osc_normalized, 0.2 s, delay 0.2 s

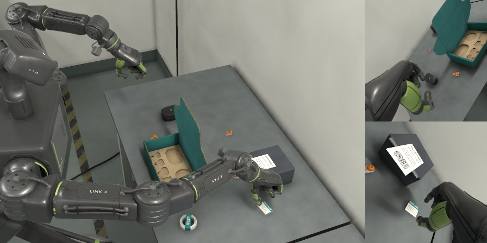R 708 -75 60, 12 -24 -96, 89 45 0, 23, tips 16 20 125, 15 73 125, 6 43 74, -10 40 66, -21 39 60. L 295 363 225, -1 1 -100, -99 17 1, 16, tips 17 -25 107, 17 -69 108, 6 -43 74, -10 -40 66, -21 -39 60. Base. Camera 386 -915 1165, 5 74 -67, 100 -8 0

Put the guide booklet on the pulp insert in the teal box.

[-0.003, 0.013, 0.004, -0.005, -0.001, 0.000, 0.52, 0.000, 0.000, 0.000, 0.000, 0.000, 0.000, 0.000, 0.000, 0.000, 0.000, 0.000, 0.000, 0.000, 0.000, 0.000, -0.004, 0.015, -0.004, 0.000, 0.000, 0.000, 0.66, 0.000, 0.000, 0.000, 0.000, 0.000, 0.000, 0.000, 0.000, 0.000, 0.000, 0.000, 0.000, 0.000, 0.000, 0.000, -0.001, 0.003, 0.001]
